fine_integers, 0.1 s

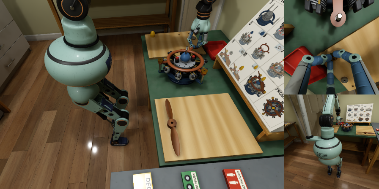R 540 5 855, 1 -3 -100, -44 90 -3, 12, tips 0 -8 140, 16 3 145, -17 5 145. Base. Camera 204 -758 1342, 2 67 -74, 100 -8 -4
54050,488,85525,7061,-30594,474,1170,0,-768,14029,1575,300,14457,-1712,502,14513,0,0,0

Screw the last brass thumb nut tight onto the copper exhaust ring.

54000,967,85547,7101,-30809,2968,0,0,-614,13940,-334,-168,13406,271,-112,13428,-12,4,1
